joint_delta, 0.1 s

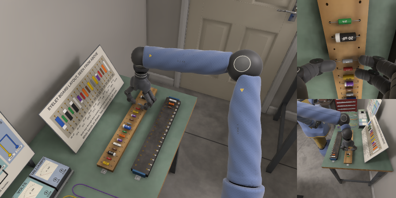R joints -18 134 1 92 -61 52 -63, 664 -654 881, -1 21 -98, -100 9 3, 41, tips 0 -33 159, 15 33 161, -15 29 159. Torso joints 354. Base. Camera 232 147 1945, 28 -60 -75, -91 -42 0

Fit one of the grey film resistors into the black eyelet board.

R505508497495495511495485t500502499i500495498m500500500 B500500500
